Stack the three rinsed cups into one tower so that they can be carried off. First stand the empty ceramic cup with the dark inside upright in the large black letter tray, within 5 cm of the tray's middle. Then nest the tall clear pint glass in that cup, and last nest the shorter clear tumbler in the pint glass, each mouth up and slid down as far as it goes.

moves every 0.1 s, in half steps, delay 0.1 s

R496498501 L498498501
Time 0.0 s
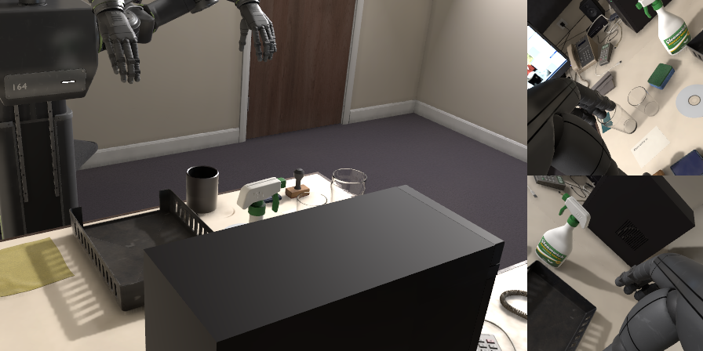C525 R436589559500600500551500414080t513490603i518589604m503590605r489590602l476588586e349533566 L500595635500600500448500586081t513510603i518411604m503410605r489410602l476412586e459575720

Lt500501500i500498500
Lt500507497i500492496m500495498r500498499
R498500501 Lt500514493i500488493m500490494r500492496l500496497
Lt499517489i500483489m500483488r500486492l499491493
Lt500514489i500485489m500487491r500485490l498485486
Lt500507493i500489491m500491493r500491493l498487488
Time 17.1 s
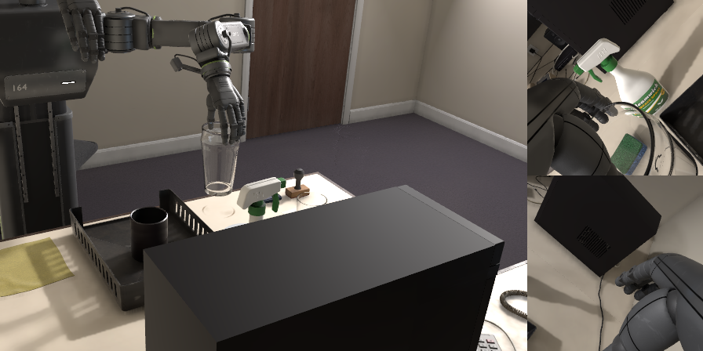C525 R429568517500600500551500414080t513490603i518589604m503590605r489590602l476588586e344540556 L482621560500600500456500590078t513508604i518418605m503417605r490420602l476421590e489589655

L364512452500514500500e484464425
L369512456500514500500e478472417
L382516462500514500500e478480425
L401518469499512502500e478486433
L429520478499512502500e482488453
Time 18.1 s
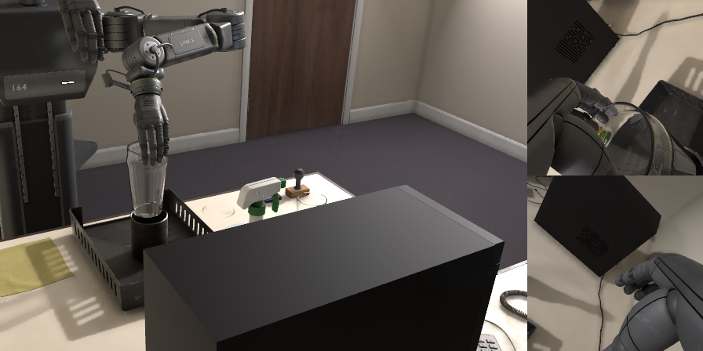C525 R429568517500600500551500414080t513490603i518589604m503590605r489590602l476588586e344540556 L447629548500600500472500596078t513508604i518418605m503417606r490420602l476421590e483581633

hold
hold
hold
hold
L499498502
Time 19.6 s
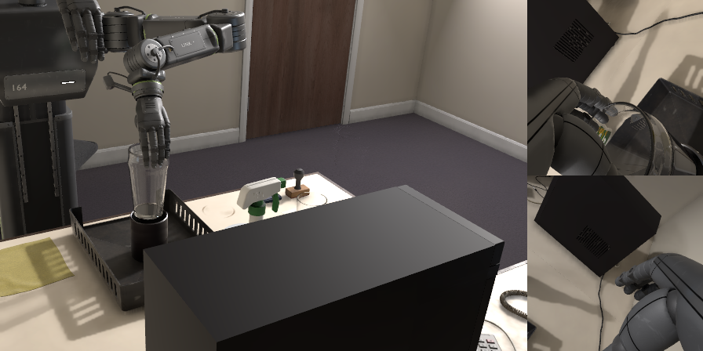C525 R429568517500600500551500414080t513490603i518589604m503590605r489590602l476588586e344540556 L448632548500600500472500596078t513508604i518418605m503417606r490420602l476421590e484583634

L498536501t499472502i498521501
L496538499
L494538498
L494536498
L496532501
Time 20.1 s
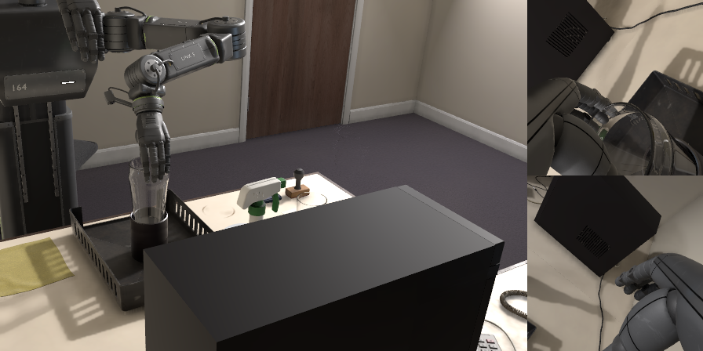C525 R429568517500600500551500414080t513490603i518589604m503590605r489590602l476588586e344540556 L447639548500600500472500596078t513508604i517419606m503417606r490421602l476421590e484587633

L496524501
L496518501
L498512499
L498506501
hold
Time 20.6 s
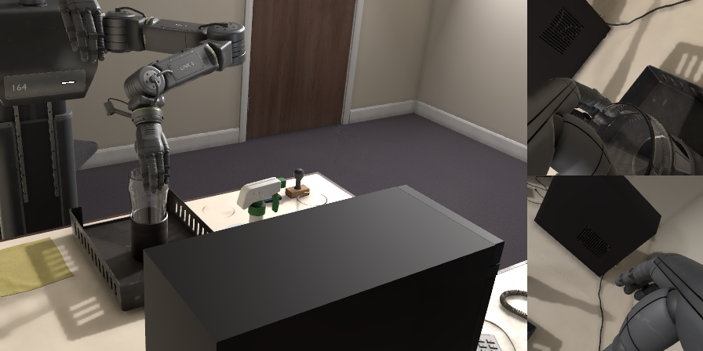C525 R429568517500600500551500414080t513490603i518589604m503590605r489590602l476588586e344540556 L447645548500600500472500596078t513508603i517419606m503417606r490421602l476421590e484590632

hold
L498496501
hold
hold
L498502501t500486502i499510501m501505500r500503500
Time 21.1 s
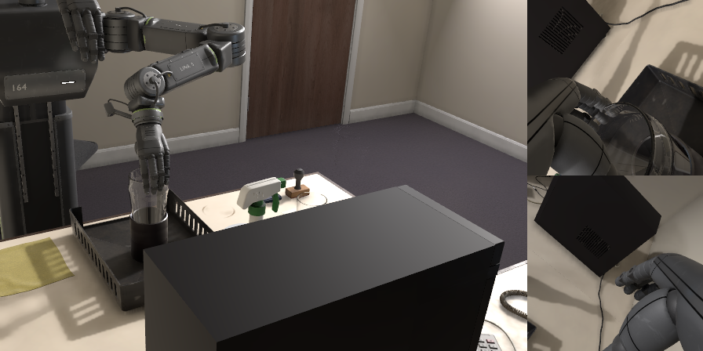C525 R429568517500600500551500414080t513490603i518589604m503590605r489590602l476588586e344540556 L447645548500600500472500596078t513508603i517419606m503417606r490421602l476421590e484590632

L498504501t500499500i500501500m500500501r500500501
L498504501t500501500i500499500m500499500r500499500l500499500
L499498502t500501500i500498500m500498500r500498500l500498499e499494498
L505482504500496500500t500501500i500498500m500498500r500498500l500497499e499484502
L519464507500490500500t500501500i500498500m500497500r500497500l500496498
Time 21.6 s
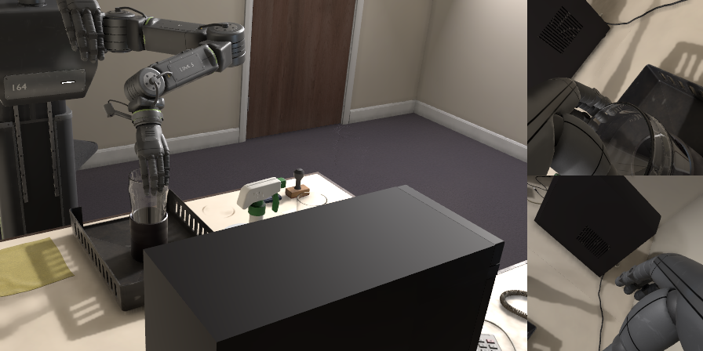C525 R429568517500600500551500414080t513490603i518589604m503590605r489590602l476588586e344540556 L447645548500600500472500596081t513512603i518416605m503415606r489419602l477421590e483590632

L549460516500486500500t500505497i500492497m500492497r500489498l500491495
L582468526500484500500t500508496i500488495m500488495r500486496l500485491
L607486533500484500500t500506496i500490495m500491495r500488495l499486491
L622500537500482500500t500503498m500495498e521504573
L629510537500482500500l500497497e516506567
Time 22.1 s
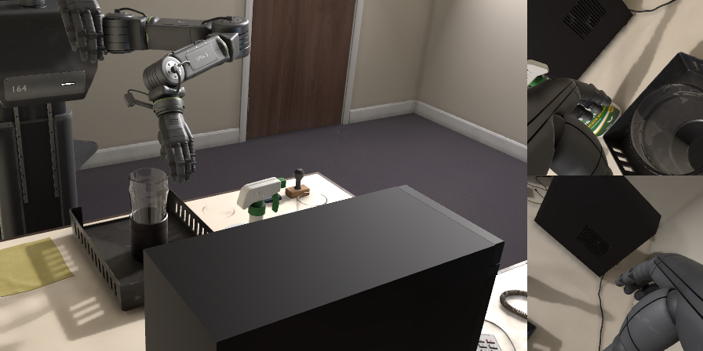C525 R429568517500600500552500414080t513490603i518589604m503590605r489590602l476588586e344540556 L465640553500600500461500592081t513519599i518403600m503403601r489403598l476405581e487588643

L631514538500480500500t501500500r500499500e513506564
L628516539500480500500e509512555
L628516539501478498500t499500500e506514550
L628516539501478498500t499500500e504510543
L628518539501478498500l500500501e503512534
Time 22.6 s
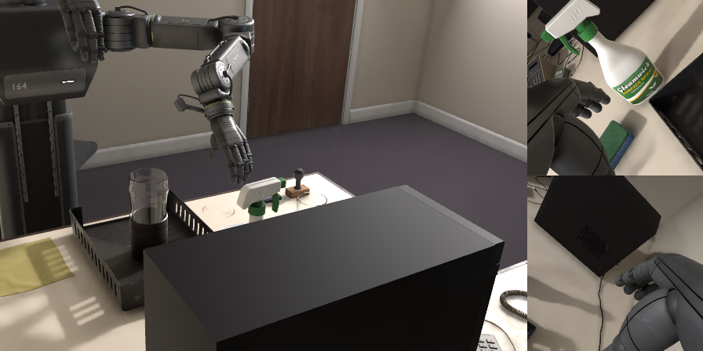C525 R429568517500600500551500414080t513490603i518589604m503590605r489590602l476588586e344539555 L490643560499600500449499586081t513519599i518403600m503402601r489402598l477405580e489589654

L629514537499480498500e501508525
L629516537499480498500e501510517
L628516539501480498500e500510508
L626518538500480500500e499510498
L623522535501482498500e501510488
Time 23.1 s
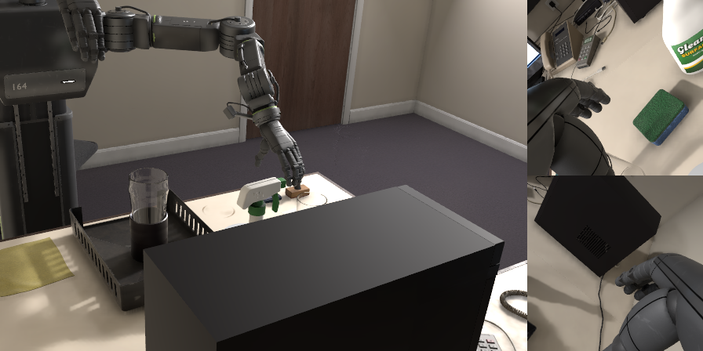C525 R429568517500600500551500414080t513490603i518589604m503590605r489590602l476588586e344539555 L518647568499600500437499577081t513519599i518403600m503402601r489402598l477405581e489591659

L613528533499484498500
L588538525499484498500
L557542519501486498500
L528532510501490498500
hold
